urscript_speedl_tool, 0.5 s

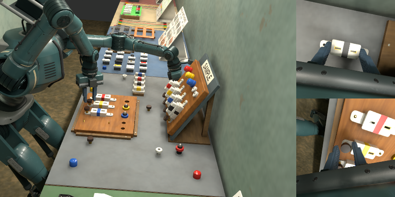R -204 737 1370, 0 100 0, 87 0 49, 31. L 236 771 1598, 36 93 -3, -8 0 -100, 68. Base. Camera 1595, 4 46 89, 100 -8 0

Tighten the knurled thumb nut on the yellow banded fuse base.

speedl(in_tool([0.000, 0.001, 0.000, 0.00, 0.00, -2.23]), a=5) # right
rq_move(182) # right
speedl(in_tool([0.000, 0.000, 0.000, 0.00, 0.00, 0.00]), a=5) # left
rq_move(121) # left
set_base([0.000, 0.000, 0.000])
